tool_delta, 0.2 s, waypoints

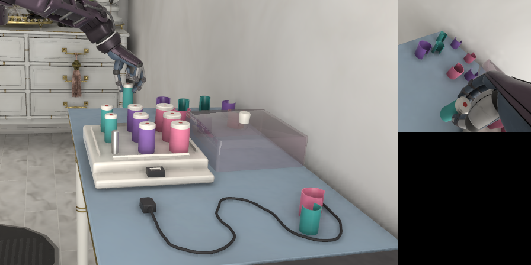R -163 305 1322, 0 100 0, 97 0 25, 20, tips 12 21 104, 20 55 105, 5 53 105, -8 34 51, -18 33 46. Base. Camera 418, 2 30 95, 100 -7 0

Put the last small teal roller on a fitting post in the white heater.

R410481448500500531485t502519495i499492498m500492497r500500497l500500497 B500500500
